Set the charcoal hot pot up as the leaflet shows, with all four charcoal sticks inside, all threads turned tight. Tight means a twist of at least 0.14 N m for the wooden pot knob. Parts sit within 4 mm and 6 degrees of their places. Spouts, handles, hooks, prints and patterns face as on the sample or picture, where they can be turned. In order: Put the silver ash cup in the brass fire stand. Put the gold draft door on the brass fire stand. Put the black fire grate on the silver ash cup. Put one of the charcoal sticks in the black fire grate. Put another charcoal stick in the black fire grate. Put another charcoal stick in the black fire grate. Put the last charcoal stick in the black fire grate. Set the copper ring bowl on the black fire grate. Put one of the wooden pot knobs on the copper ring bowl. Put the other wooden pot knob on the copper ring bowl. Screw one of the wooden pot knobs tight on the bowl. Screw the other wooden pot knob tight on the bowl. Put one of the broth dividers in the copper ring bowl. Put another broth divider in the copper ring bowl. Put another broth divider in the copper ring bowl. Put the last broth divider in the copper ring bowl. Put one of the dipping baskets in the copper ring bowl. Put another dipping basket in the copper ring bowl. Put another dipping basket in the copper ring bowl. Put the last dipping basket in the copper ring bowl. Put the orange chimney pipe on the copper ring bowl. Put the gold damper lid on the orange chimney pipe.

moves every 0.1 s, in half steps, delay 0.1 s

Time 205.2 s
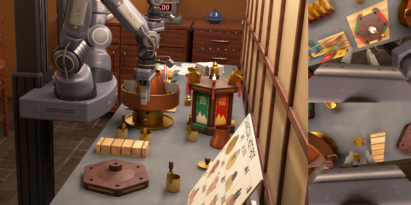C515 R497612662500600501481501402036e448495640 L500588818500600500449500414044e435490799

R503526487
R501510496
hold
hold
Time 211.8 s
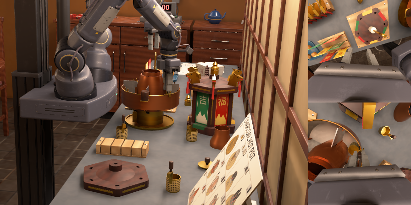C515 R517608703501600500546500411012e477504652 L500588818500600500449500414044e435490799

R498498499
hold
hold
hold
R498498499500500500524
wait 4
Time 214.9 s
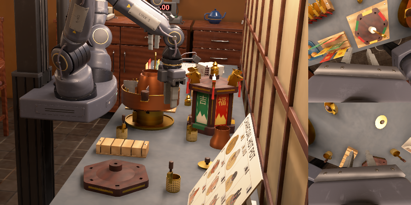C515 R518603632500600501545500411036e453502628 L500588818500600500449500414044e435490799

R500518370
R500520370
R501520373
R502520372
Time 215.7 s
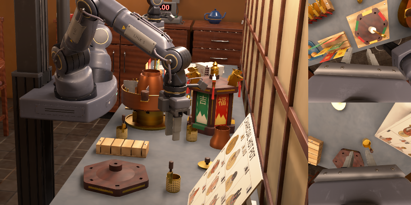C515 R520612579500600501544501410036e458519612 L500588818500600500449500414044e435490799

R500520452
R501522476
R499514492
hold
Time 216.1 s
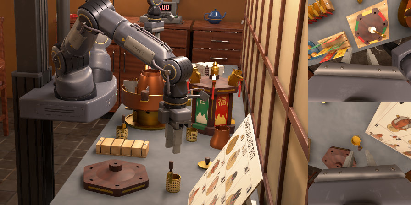C515 R520616567500600501544501410036e460527607 L500588818500600500449500414044e435490799

hold
hold
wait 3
R499496502
hold
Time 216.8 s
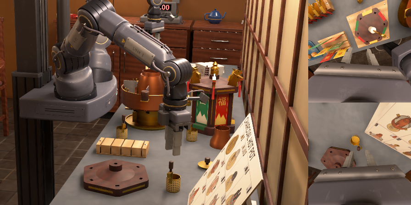C515 R520617567500600500544500410036e460527607 L500588818500600500449500414044e435490799

hold
R499498502
hold
R499500502
R496514505
R495530506
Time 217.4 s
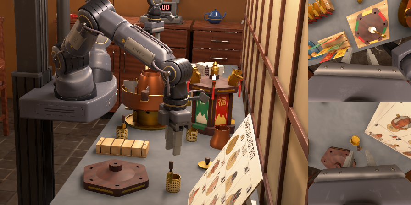C515 R520617567500600500544500410036e460527607 L500588818500600500449500414044e435490799

R495542506
R498546503
R498542503
R499538502
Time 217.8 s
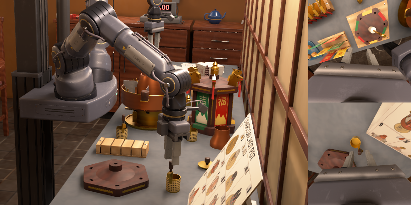C515 R519626568500600500544500410036e461530606 L500588818500600500449500414044e435490799

R499524502
hold
hold
R499498502500502500471
hold
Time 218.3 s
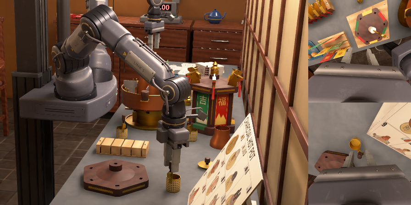C515 R519630568500600500544500410036e462533605 L500588818500600500449500414044e435490799

hold
hold
hold
hold
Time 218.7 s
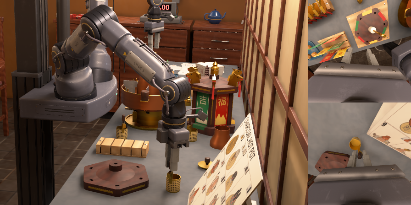C515 R519630568500600500543500410013e462533605 L500588818500600500449500414044e435490799

R497496500
R499478502
R496454505
R493436522
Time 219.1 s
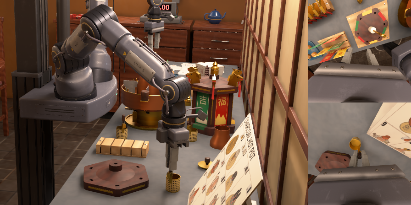C515 R519630568500600500543500410012e462532605 L500588818500600500449500414044e435490799

R487432543500504500500
R480442571500508500500
R473452593500510500500
R468456612500510500500
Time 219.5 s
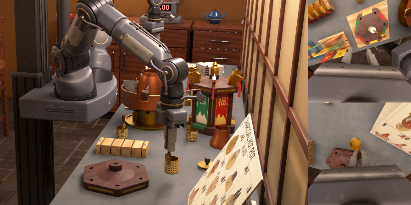C515 R518618573500600500541500409012e458521610 L500588818500600500449500414044e435490799

R466456618502512501500
R463454621503512500500
R462454623503512500500
R465454622500512500500
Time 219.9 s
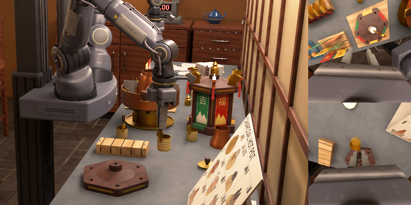C515 R510608599500600500533500406012e449506622 L500588818500600500449500414044e435490799

R465454625500514500500
R463454624502514501500
R463454621502512501500
R463454624502512501500
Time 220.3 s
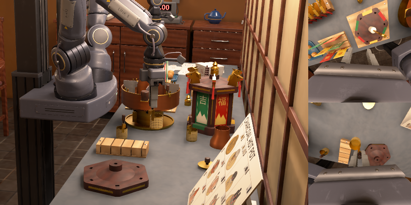C515 R503599624500600500524500403012e439496633 L500588818500600500449500414044e435490799

R465454622502512501500
R465454622503512500500
R465454622501512498500
R463456624502512501500
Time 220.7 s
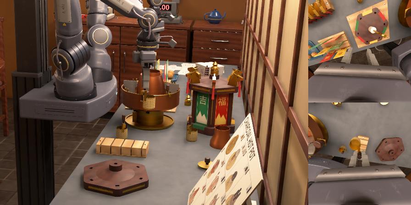C515 R496590649500600500516500401012e429491641 L500588818500600500449500414044e435490799

R465458622502512501500
R465466625502512501500
R465476628502514501500
R464490630502514501500
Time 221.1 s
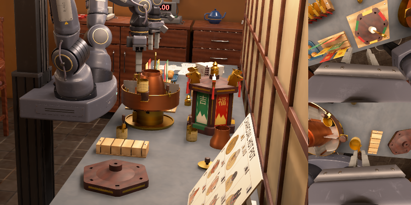C515 R488582674500600499507499400012e424491643 L500588818500600500449500414044e435490799

R465502628503512500500e579506493
R469510613503510500500
R474514591503510500500
R480522564
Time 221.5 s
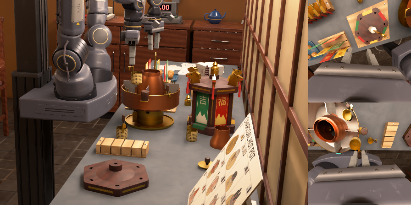C515 R481582699500600499498499400012e438492642 L500588818500600500449500414044e435490799

R489530540502504501500
R494524518
hold
hold
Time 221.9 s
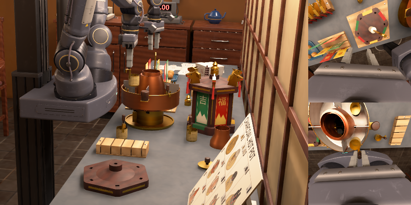C515 R479587709500600500494500400012e450493646 L500588818500600500449500414044e435490799

hold
R500498500
hold
hold
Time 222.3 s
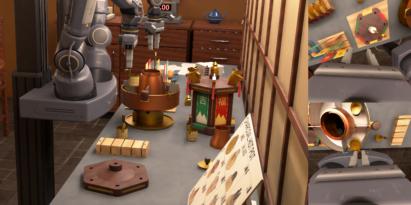C515 R479587709500600500494500400012e450493646 L500588818500600500449500414044e435490799

hold
hold
hold
R498500496
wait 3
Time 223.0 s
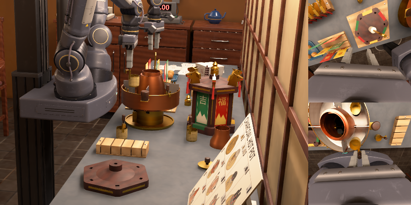C515 R479588709500600500494500400012e450493645 L500588818500600500449500414044e435490799

R496508499500500497500
R494518498
R494524498
R497530498
R498542499
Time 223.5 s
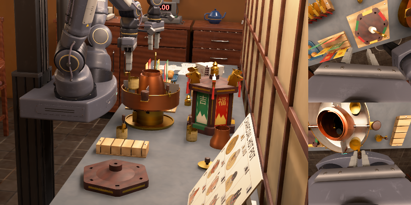C515 R478590709501600500494500400012e451493646 L500588818500600500449500414044e435490799

R498552499
R498556499
R498556499
R498546499
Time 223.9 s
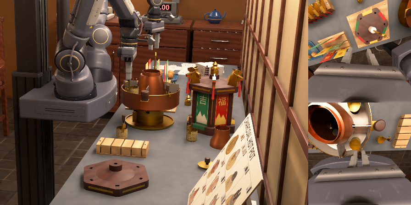C515 R478601709500600500494500400012e459495649 L500588818500600500449500414044e435490799

R496532499
R496514499
hold
R498500499
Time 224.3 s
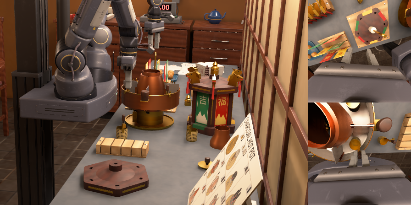C515 R478608709501600500494500400012e465497652 L500588818500600500449500414044e435490799

R498500499500498500500
hold
hold
R498500499500500500524
hold
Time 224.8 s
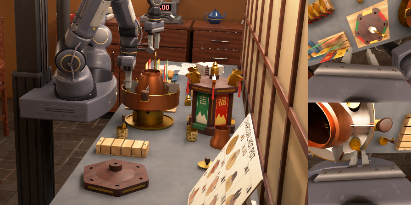C515 R478608709501600500495500400012e465497652 L500588818500600500449500414044e435490799

hold
hold
hold
hold
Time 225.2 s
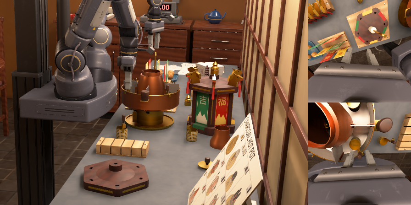C515 R478608709500600500495500400036e465497652 L500588818500600500449500414044e435490799

R498496499
R498476499
R498452499
R498438496
R497438490
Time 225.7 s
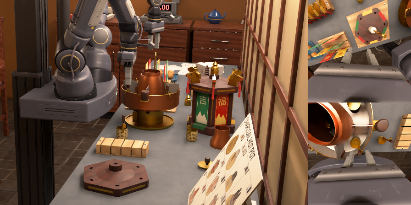C515 R478602708501600500495500400036e461496650 L500588818500600500449500414044e435490799

R495462473
R495490455
R495518435
R496536421
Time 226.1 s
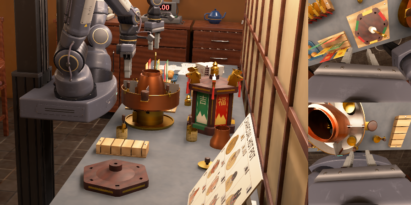C515 R478596704501600500495500400036e449493645 L500588818500600500449500414044e435490799

R496552405500498500500
R496560392
R495558397
R495552409
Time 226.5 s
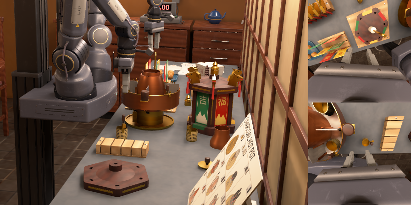C515 R477607682500600501496501400036e441493641 L500588818500600500449500414044e435490799

R495544438e512510479
R497538465498498499500e528514481
R498524486
hold
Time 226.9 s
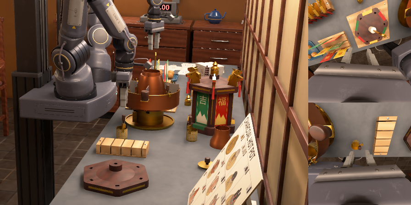C515 R477616671500600501497501400036e443495637 L500588818500600500449500414044e435490799

hold
R498498499
hold
hold
hold
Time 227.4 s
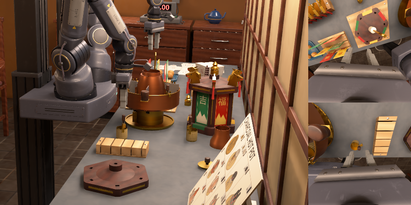C515 R477616671501600500497500400036e444495636 L500588818500600500449500414044e435490799

R500520500
R502538501500502500500
R500550503
R499548502
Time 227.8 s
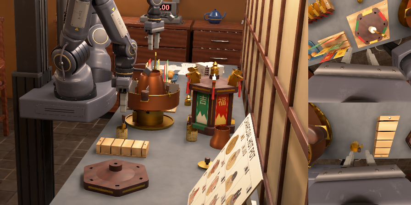C515 R477620671500600500496500400036e450497635 L500588818500600500449500414044e435490799

R497544500
R497538500
R498522499
hold
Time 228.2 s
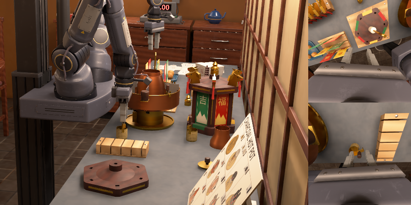C515 R477629671500600500496500400036e463503635 L500588818500600500449500414044e435490799

hold
hold
R497498500499500502472
hold
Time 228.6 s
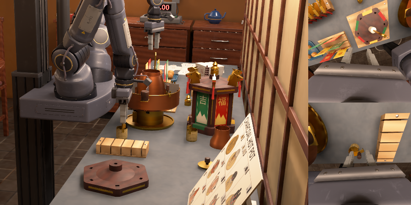C515 R477630671500600500496500400036e464503636 L500588818500600500449500414044e435490799

hold
hold
hold
hold
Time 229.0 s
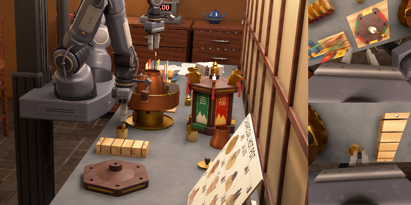C515 R477630671500600500496500400012e464503636 L500588818500600500449500414044e435490799

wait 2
R500488500
R501464498
R503436505501496498500
R507414513501488498500
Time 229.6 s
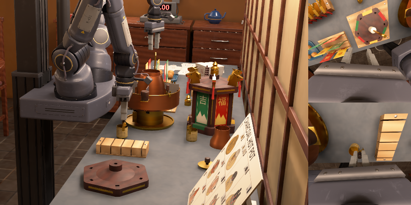C515 R477629671500600500496500400012e460501636 L500588818500600500449500414044e435490799

R515402527500478500500
R523392541500468500500
R529386554502462501500
R532384556502458501500
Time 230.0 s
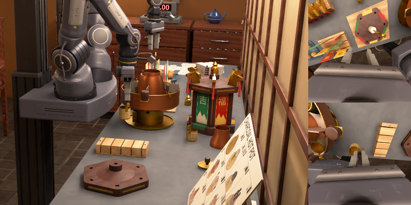C515 R480608676501600499510499400012e440494639 L500588818500600500449500414044e435490799

R534390557502456501500
R539396564500452500500
R547408573500444500500
R554422583500434500500e599520497
